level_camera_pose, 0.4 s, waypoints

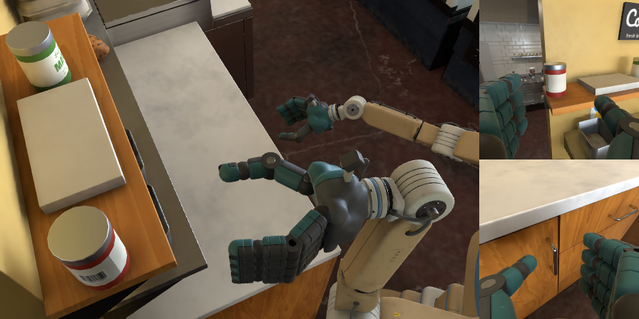R 122 1295 1049, -86 49 13, 15 0 99, 75, tips 0 -52 181, 43 49 184, 14 49 184, -14 49 184, -43 49 184. L -22 565 294, -99 -2 -13, -13 1 99, 120, tips 0 74 180, 43 -72 184, 14 -72 184, -14 -72 184, -43 -72 184. Camera 2164, -3 82 57, 100 4 0
R531824512414549513515500599075t500500500i500500500m500500500r500500500l500500500 L495641324401498487487501599120t500500500i500500500m500500500r500500500l500500500

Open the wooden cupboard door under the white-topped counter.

R530843512414549513515500599076t500499500i500501500m500501500r500501500l500501500 L494642324401498487487501599120t500501500
